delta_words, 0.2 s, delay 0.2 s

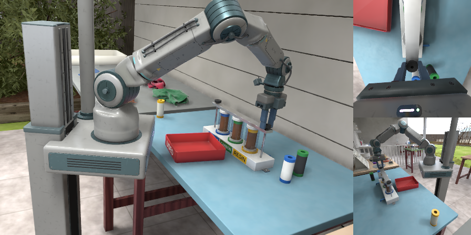R 366 382 1050, 0 100 0, 85 1 53, 31. Base. Camera 557, 3 34 94, 100 -7 0

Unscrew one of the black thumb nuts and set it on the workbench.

R up 2 near 1 tipaway 1 ccw 53 close 8 B500500500
